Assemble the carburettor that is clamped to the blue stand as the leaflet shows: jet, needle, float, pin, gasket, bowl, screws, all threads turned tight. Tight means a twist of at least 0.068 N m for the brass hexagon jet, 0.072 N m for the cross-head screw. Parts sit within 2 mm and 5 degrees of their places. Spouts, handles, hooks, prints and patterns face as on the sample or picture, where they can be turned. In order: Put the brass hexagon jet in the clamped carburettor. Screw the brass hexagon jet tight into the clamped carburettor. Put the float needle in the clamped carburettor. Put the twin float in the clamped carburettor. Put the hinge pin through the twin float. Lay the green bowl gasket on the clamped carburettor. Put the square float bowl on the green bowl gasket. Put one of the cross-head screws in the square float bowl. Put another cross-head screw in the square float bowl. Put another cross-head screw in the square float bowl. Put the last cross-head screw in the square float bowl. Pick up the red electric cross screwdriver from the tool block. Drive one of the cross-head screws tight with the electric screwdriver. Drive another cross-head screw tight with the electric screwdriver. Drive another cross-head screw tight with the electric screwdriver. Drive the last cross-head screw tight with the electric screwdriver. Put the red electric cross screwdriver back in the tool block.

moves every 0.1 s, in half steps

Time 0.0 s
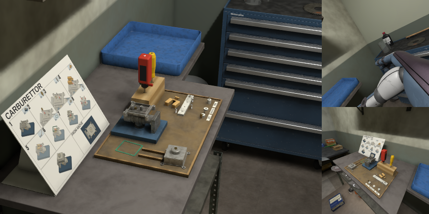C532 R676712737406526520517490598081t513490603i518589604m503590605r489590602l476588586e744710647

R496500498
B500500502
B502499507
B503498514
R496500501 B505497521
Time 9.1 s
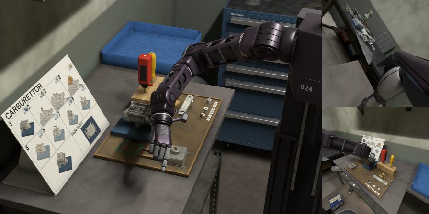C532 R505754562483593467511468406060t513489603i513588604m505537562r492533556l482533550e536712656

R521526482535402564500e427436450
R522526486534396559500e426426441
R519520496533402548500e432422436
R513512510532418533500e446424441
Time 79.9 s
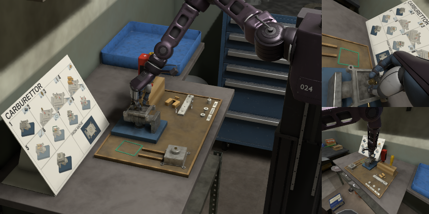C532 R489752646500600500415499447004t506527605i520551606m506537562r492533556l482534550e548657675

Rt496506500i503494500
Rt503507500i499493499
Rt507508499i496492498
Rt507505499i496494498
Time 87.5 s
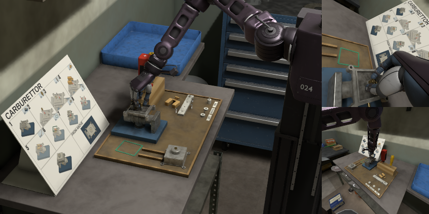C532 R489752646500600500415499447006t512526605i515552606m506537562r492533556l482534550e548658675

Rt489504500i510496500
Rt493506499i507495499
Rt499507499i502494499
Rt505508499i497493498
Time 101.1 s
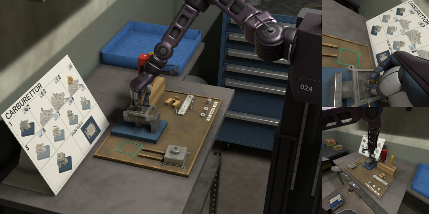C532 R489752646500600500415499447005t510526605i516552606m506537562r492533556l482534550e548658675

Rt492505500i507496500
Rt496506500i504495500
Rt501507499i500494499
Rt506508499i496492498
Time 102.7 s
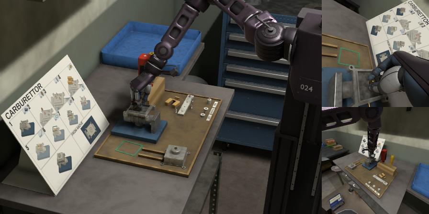C532 R489752645500600500415499447000t508531605i518546606m506537562r492533556l482534550e548658675

Rt497498500i503504500
Rt497497500
Rt500497500i500504500
Rt504497500i496503500
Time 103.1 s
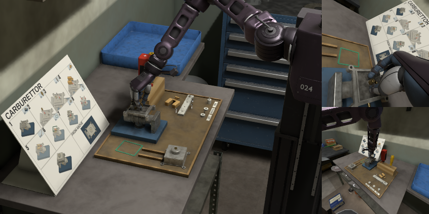C532 R489752645500600500415499447003t506528605i520550605m506537562r492533556l482534550e548658675

Rt507497500i494503500
Rt499500500i501500500
Rt501500500i499500500
Rt503499500i497501500r500500499l500499500
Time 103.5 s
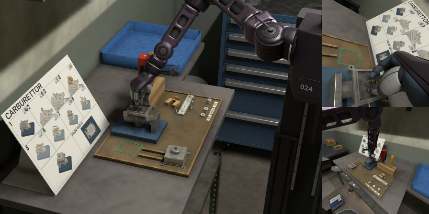C532 R489752645500600500415499447005t509527605i517552606m506537562r492533556l482534550e548658675

hold
Rt502508499i497496500
Rt500508499i499495500
Ri500494500
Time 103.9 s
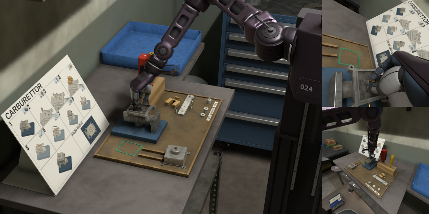C532 R489752646500600500415500447001t512530605i513550606m506537562r492533556l482533550e548658675

Rt501500500i501495500
Rt501506498i501494498l500500499
Rt501509497i501493497m500500497r500500498l501500498
Rt501508498i501496498
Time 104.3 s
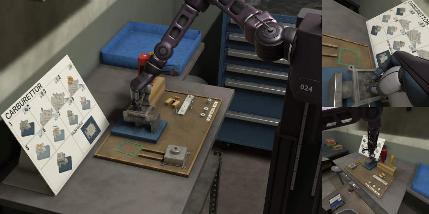C532 R489752645500600500415500447000t512530605i513548606m506537562r492533555l482533550e548658675

Rt501507498r500500497l501500498
Rm500500498l500500498
Rm500500498
hold
hold
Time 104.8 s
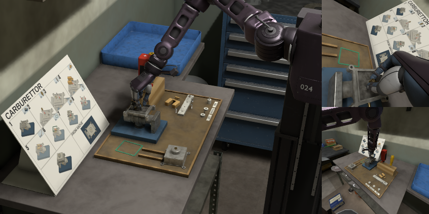C532 R489752646500600500415499447000t512530605i514549606m506537558r492534552l482534546e548658675

Rr500501499l500501499
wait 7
Rt501504499m500500501r500500501l500500501
Rt500497500i501503500m500500502r500500502
Rt499495500i501505500m500500503l500500502
Rt496497500i504504500r500500502
Rt493501500i507500500m500500502r500500502l500500502
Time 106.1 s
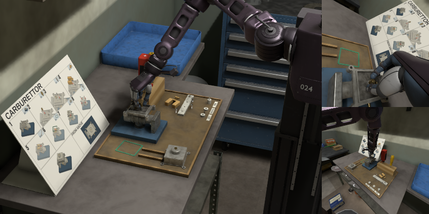C532 R489752645500600500415499447006t511526605i516552606m506537560r492534553l482534548e548658675

Rt491504500i508496500r500500502
Rt494506500i506494500m500500502r500500502
Rt498506500i501494500l500500501
Rt504507500i497493499
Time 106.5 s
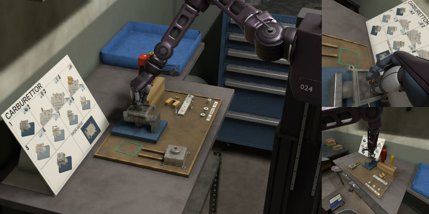C532 R489752645500600500415499447000t503531605i524547606m506537562r492534556l482534549e548658675

Rt507508499i495492498m500501501r500500501
Rt507505499i496495498
Rl501500501
Rt507504499i498497499
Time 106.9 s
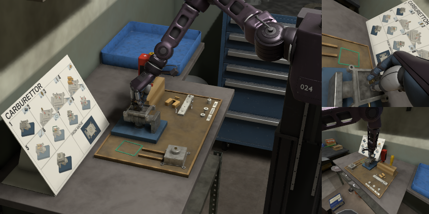C532 R489752645500600500415500447000t505533605i520544605m506538563r492534557l482534550e548658675

Ri497497499
Rt507505498i497497498
Rt507506498i497496498
Rt507506498i497496498m500500501
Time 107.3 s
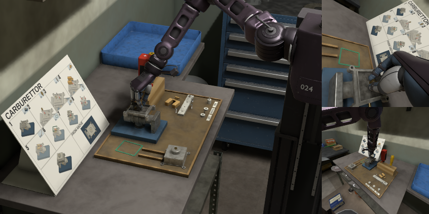C532 R489752645500600500415499447000t508531605i517546606m506538563r492534557l483534551e548658675

Rt507507498r500500501
hold
Rt504499500i499502500
Rt504496500i498505500
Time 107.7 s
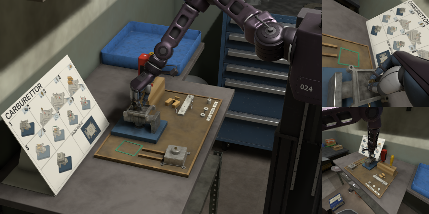C532 R489752645500600500415499447000t511530605i514548606m506538564r492534557l483534551e548658675

Rt504495500i499506500
R500500497t499497500i501504500
Rt494499500i506501500
Rt489503500i509497500
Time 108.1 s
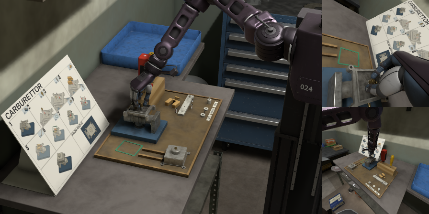C532 R489752646500600500415499447007t513526605i514553606m506538564r492534557l483534551e548658675

Rt490506500i509495500
Rt495507500i505494500
Rt502508499i500493499
Rt507508499i496492498
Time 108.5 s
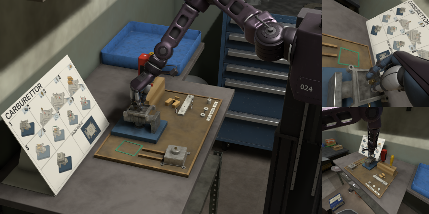C532 R489752646500600500415499447000t503532605i523546606m506538564r492534558l483534551e548658675

Rt507507499i495492498
Rt507504500i497496499
Ri497497499
Rt507503499
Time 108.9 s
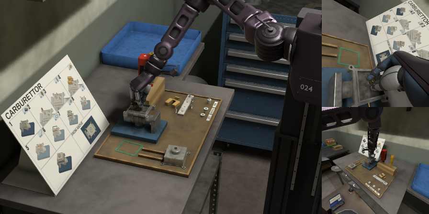C532 R489752646500600500415499447000t505533605i520545606m506538564r492534557l483534551e548658675

hold
Rt508504498i498496498
Ri497496498
Rt508505499
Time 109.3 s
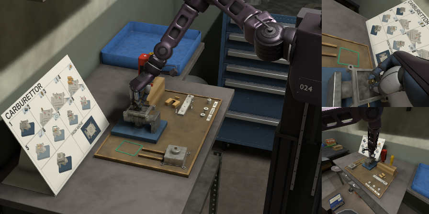C532 R488752646500600500415499447000t507532604i517546606m506538564r492534558l483534551e548658675

Ri498496498
hold
Rt502497500i499503500
Rt501495500i501506500
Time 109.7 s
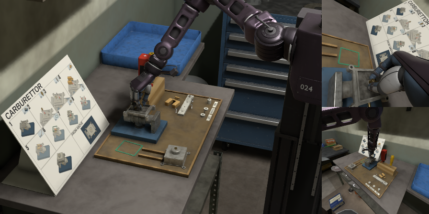C532 R489752646500600500415500447001t510530605i515549606m506538564r492534558l483534551e548658675

Rt500495500
Rt496498500i504502500
Rt493502500i506498500
Rt493505500i507495500
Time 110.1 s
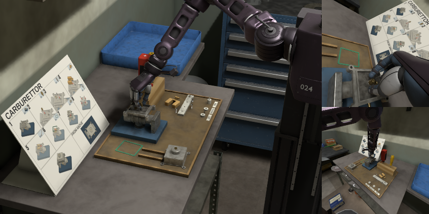C532 R489752645500600500415500447005t505527605i521551606m506538564r492534558l483534551e548658675

Rt496506500i505495500
Rt500506500i500494500
Rt505507499i496493499
Rt507508499i494492498
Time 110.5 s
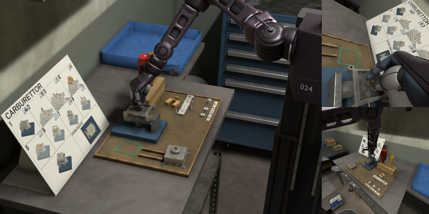C532 R489752646500600500415500447000t504534605i521544606m506538564r492534558l483534551e548658675

Rt507504500i496496499
hold
hold
Rt507504499
hold
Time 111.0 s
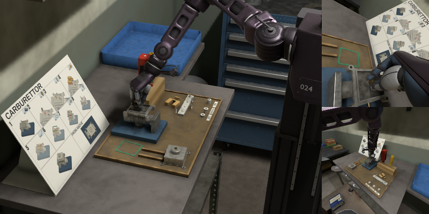C532 R489752646500600500415499447000t505533605i519545606m506538564r492534558l483534551e548658675

Ri498496498
hold
hold
Rt507504499i499496498
Rt501498500i500502500
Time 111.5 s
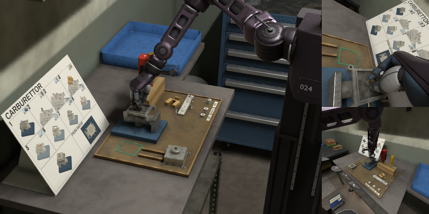C532 R489752646500600500415499447000t506532605i518546606m506538564r492534558l483534551e548658675

Rt500496500i503504500
Rt498496500i503504500
Ri504502500
Rt497500500i503500500
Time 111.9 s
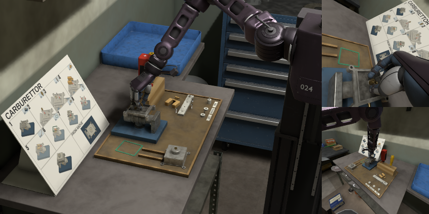C532 R489752645500600500415499447003t505528605i521550606m506538564r492534558l483534551e548658675

Rt496502500i503498500
Rt497503500i503497500
Rt500504500i500496500
Rt505506500i497494499
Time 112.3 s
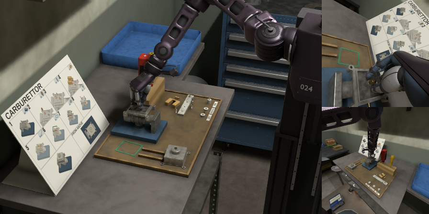C532 R489752645500600500415499447000t502532605i524547606m506538564r492534558l483534551e548658675

Rt508508499i495492498
Rt508505500i496495499
Ri497497499
hold
hold
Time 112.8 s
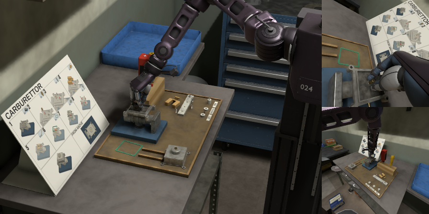C532 R489752646500600500415499447000t505533605i520545606m506538564r492534558l483534551e548658675

Ri499497499
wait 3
Rt506504499i498496498
Rt505506499i498495498
Rt502503499i500498498
Rt498498500i503501500
Rt497497500i504503500
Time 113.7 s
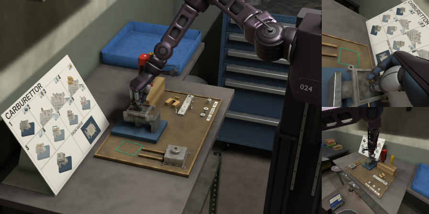C532 R489752646500600500415499447000t505533605i520546605m506538564r492534558l483534551e548658675

Rt499496500i502504500
Rt503495500i498505500
Rt506495500i494505500
Rt508496500i493504500
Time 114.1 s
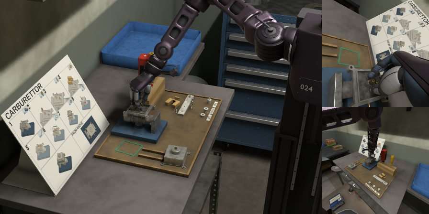C532 R489752645500600500415499447003t505529605i521550606m506538564r492534558l483534551e548658675

Rt499501500i500499500
Rt502499500i497500500m500499499r500500499
Rt503499500i497501500m500499498r500500498l500499499
hold
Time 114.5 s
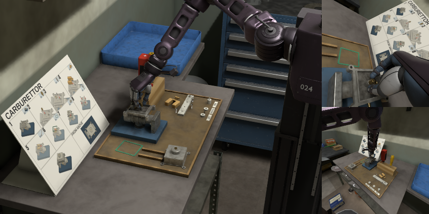C532 R489752646500600500415499447006t510527605i515552606m506537563r492534557l483534551e548658675

R500498497502498499500i498501500
R500498497502488499500
R502498496500474500500
R503500498500464500500e533554530
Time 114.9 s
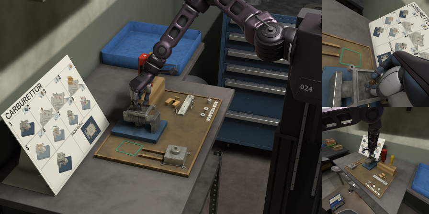C532 R489752645500600500420500441007t512526605i513553606m506537562r492534556l482533550e549660677

R503500500500462500500
R502498499500462500500
R500498497500462500500
R502498496501462502500
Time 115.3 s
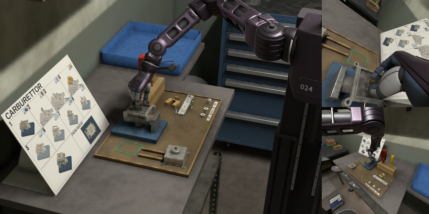C532 R489752646500600500437500422007t512526605i513553606m506537562r492534556l482533550e554670681

R502498496503462500500
R502498496502472499500
R500498497
R500498497500496500500
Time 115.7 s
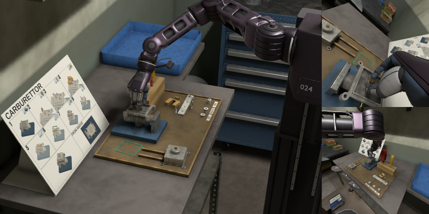C532 R489752646500600501453501412007t512526605i513553606m506537562r492534556l482533550e554675681

hold
hold
Rt500507500i500494500
hold
Rt500507500i500493500
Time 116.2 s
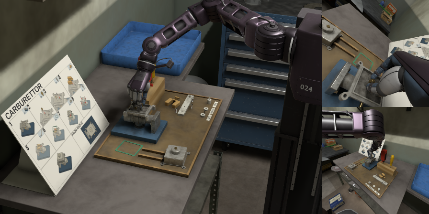C532 R489752646500600500454500411001t512530605i513550606m506537562r492534556l482533550e554675681

Ri501495499
Rt501510496i502490496m500500499r499500499
Rt502517493i503484493m500500497r500500497l500500498
Rt503522490i504480490
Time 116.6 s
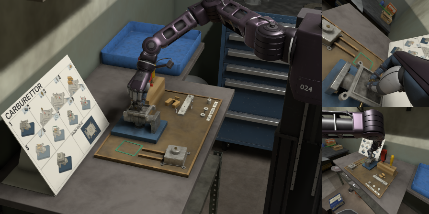C532 R489752646500600501453500412000t513531605i513548606m506537560r492534554l482533549e554675681

Rt502521491i504481491m500500497
Ri504481491m500500497r500500498l501500498
Rr500500498
Rm500500497r500500498l501500498
hold
R502498496500510500500m500500498r499500498l500500498
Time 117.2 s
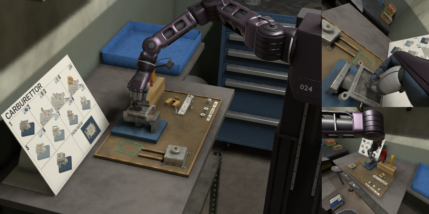C532 R489752646500600500453500412000t513532605i513548605m506537556r492533551l483533546e554675681

R502498496500522500500m500500498r499500498
R502498496500530500500
R500498497500534500500
R500498497500534500500m500501498r500501499l500501499
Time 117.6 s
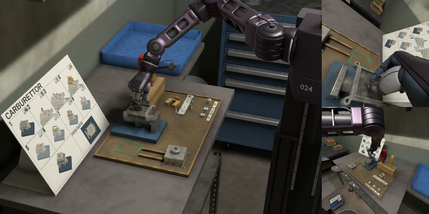C532 R489752646500600500436500423000t512532605i513547605m506537554r492533549l482533544e554671681

R500498497500534500500
R500498497501534502500
R500498497501534502500
R500498497500532500500t505520491r500501499l500501499
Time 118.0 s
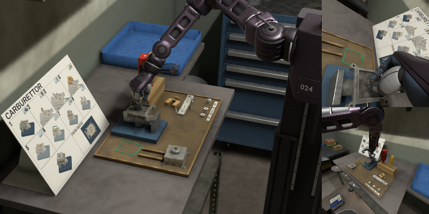C532 R489752645500600500421500439000t510532604i513547605m506538552r492534548l482534544e551663678

R499498498500534500500
R500498500500534500500
R502498499501534502500t507521492i503482493r500501499
R500498500501534502500
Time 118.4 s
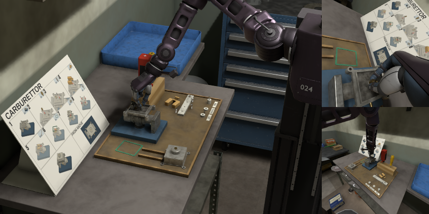C532 R489752645500600500409500459000t509532604i515546605m506538552r492535547l482535543e544653671

R500498500500534500500t509521492
R502498499500534500500e458468447
R502498499500532500500
R500500497502524499500t510520491i501482491
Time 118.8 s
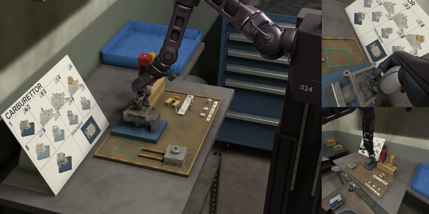C532 R489752646500600500402500480000t508533604i516546606m506538552r492536547l482535543e536647662

Re483492478
Rt512520491
Rt513522491i502485493
hold
